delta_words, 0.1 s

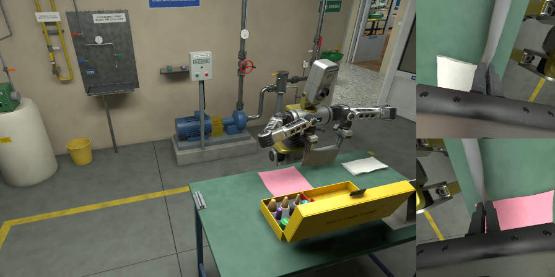R 602 883 1411, 10 99 3, 27 1 -96, 5. L 814 884 1468, -10 99 -3, -27 0 96, 5. Base. Camera 1037, -1 49 87, 100 2 0

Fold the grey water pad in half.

R up 3 away 1 tipaway 0 close 2 L up 3 away 2 tipaway 0 close 5 B500500500
